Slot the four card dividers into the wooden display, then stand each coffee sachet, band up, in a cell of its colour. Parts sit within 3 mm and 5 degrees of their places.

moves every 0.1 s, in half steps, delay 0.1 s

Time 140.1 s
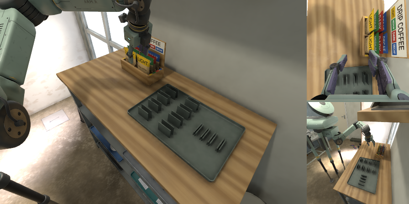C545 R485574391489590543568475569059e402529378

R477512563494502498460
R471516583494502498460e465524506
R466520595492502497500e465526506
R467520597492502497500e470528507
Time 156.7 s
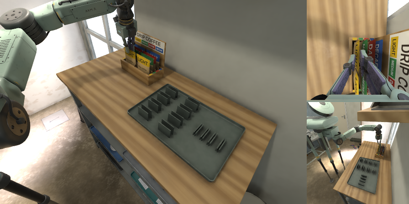C545 R469590436497596528570482569012e390547383

R502512501
hold
hold
R500498500500500500496
hold
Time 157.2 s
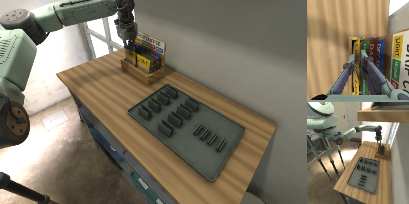C545 R470592437497596528570482569012e390548384

hold
hold
hold
hold
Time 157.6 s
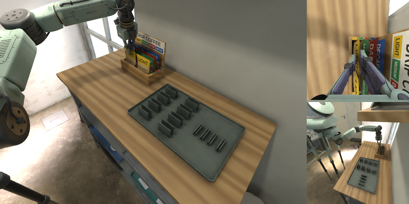C545 R470592437497596528570482569009e390548384

R498494499499500502500
R498490499
R498490499499502502500
R498496499499502502500
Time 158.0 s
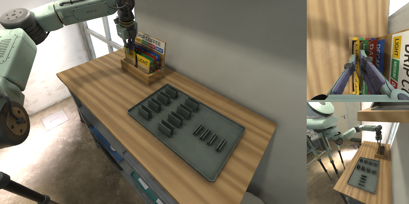C545 R470590436496596527570483570008e391547383

R498498499499500502500
hold
hold
hold
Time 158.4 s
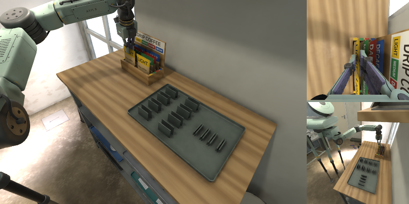C545 R469590436495596527570484569008e391547383

hold
hold
hold
hold
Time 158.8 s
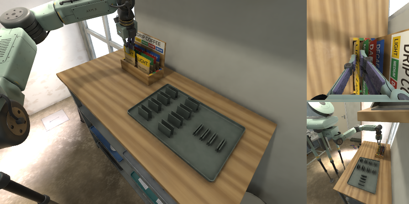C545 R469590436495596527570484569008e391547383

hold
R500504500
R500510500
R500510500498500499500
